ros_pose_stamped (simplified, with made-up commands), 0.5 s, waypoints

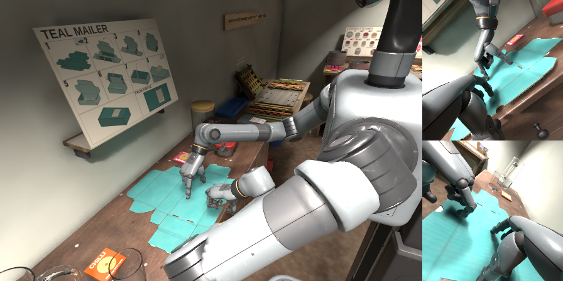R 534 -40 16, -3 2 -100, 25 97 1, 62, tips 15 -7 123, 28 97 126, 6 45 63, -14 43 57. L 404 19 14, 15 2 -99, -99 1 -15, 31, tips 17 -14 110, 27 -80 112, 6 -44 75, -13 -40 67. Base. Camera 155 559 626, 39 -78 -49, -90 -43 -4
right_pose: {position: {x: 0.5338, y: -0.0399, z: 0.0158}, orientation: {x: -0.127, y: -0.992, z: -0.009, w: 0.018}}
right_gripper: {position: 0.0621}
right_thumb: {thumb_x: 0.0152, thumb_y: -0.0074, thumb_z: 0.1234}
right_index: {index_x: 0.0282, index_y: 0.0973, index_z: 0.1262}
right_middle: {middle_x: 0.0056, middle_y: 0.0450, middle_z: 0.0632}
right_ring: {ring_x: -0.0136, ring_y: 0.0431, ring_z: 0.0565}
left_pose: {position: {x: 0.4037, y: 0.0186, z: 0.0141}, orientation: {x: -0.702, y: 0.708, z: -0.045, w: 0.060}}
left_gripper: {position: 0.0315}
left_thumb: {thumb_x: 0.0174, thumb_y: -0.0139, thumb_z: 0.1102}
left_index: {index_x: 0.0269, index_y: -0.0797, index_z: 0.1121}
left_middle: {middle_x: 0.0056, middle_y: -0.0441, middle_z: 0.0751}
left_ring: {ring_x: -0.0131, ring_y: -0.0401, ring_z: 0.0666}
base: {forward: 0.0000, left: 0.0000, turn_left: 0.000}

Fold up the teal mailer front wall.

right_pose: {position: {x: 0.5318, y: -0.0422, z: -0.0054}, orientation: {x: -0.126, y: -0.992, z: -0.003, w: 0.025}}
right_gripper: {position: 0.0468}
right_thumb: {thumb_x: 0.0166, thumb_y: 0.0099, thumb_z: 0.1264}
right_index: {index_x: 0.0272, index_y: 0.0856, index_z: 0.1281}
right_middle: {middle_x: 0.0056, middle_y: 0.0445, middle_z: 0.0635}
right_ring: {ring_x: -0.0135, ring_y: 0.0432, ring_z: 0.0565}
left_pose: {position: {x: 0.4244, y: 0.0291, z: 0.0102}, orientation: {x: -0.702, y: 0.707, z: -0.053, w: 0.067}}
left_gripper: {position: 0.0331}
left_thumb: {thumb_x: 0.0173, thumb_y: -0.0128, thumb_z: 0.1107}
left_index: {index_x: 0.0268, index_y: -0.0797, index_z: 0.1120}
left_middle: {middle_x: 0.0056, middle_y: -0.0443, middle_z: 0.0753}
left_ring: {ring_x: -0.0131, ring_y: -0.0401, ring_z: 0.0667}
base: {forward: -0.0002, left: 0.0000, turn_left: 0.000}
